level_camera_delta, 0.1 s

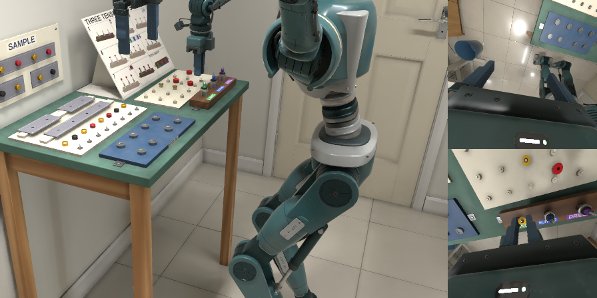R -54 506 1546, 0 100 0, 35 0 94, 17. L -155 261 969, 0 100 0, 32 0 95, 110. Base. Camera 1466, 2 45 89, 100 -5 0

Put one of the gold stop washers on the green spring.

R517502476500500499497 L500500500 B500500500
